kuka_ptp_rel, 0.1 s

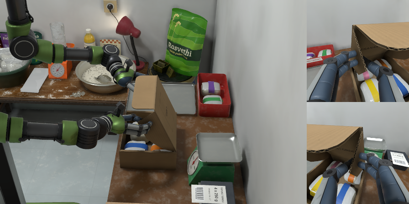R joints -11 -16 92 83 -44 2, 514 -48 211, 93 25 -28, 28 -96 7, 1, tips 0 -10 145, 12 10 146, -12 5 145. L joints 19 -10 86 77 -81 -4, 530 167 211, 88 -38 -28, -41 -91 -7, 1, tips 0 10 144, 12 -11 147, -12 -6 145. Torso joints 829. Base. Camera 516 -1112 1098, 2 80 -60, 100 -2 0

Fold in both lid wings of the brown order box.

R: PTP_REL {A1 -0.20, A2 -0.21, A3 -2.10, A4 2.26, A5 0.00, A6 -4.82}
R: GRIP(0.0)
L: PTP_REL {A1 0.82, A2 -0.09, A3 -2.22, A4 0.01, A5 -0.33, A6 -4.10}
L: GRIP(0.0)
